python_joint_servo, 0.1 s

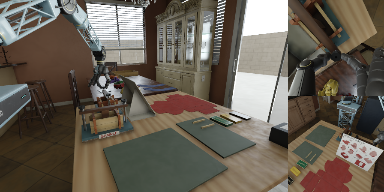R joints -43 54 16 74 -16 55 -76, 557 650 183, 0 0 -100, -75 66 0, 27, tips 0 -26 175, 30 118 163, 0 24 178, -30 116 165. Torso joints 529. Base. Camera 411 -574 439, 37 88 -29, 92 -40 -4
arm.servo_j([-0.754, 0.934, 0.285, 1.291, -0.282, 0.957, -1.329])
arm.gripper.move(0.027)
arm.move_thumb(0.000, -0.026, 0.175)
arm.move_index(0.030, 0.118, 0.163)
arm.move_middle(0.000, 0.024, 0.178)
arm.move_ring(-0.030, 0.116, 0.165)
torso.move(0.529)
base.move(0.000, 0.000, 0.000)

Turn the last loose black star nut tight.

arm.servo_j([-0.815, 0.920, 0.182, 1.295, -0.190, 0.943, -0.941])
arm.gripper.move(0.012)
arm.move_thumb(0.000, -0.016, 0.172)
arm.move_index(0.030, 0.110, 0.169)
arm.move_middle(0.000, 0.006, 0.171)
arm.move_ring(-0.030, 0.110, 0.169)
